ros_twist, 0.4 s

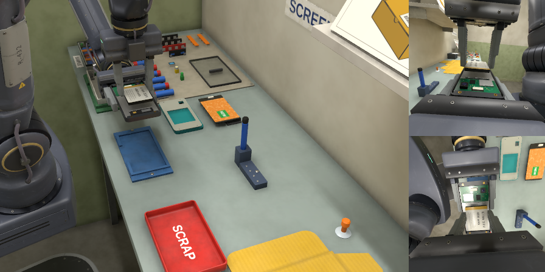R 320 -155 191, -1 0 -100, 98 -20 -1, 49. L 321 -142 149, -20 -98 0, -98 20 0, 74. Base. Camera -14 -908 640, 46 68 -58, 83 -55 1

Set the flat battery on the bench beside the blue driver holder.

right_twist: {linear: {x: 0.170, y: -0.050, z: -0.002}, angular: {x: 0.01, y: 0.00, z: 0.00}}
right_gripper: {position: 0.043}
left_twist: {linear: {x: 0.000, y: 0.000, z: 0.000}, angular: {x: 0.00, y: 0.00, z: 0.00}}
left_gripper: {position: 0.064}
cmd_vel: {linear: {x: 0.000, y: 0.000}, angular: {z: 0.000}}
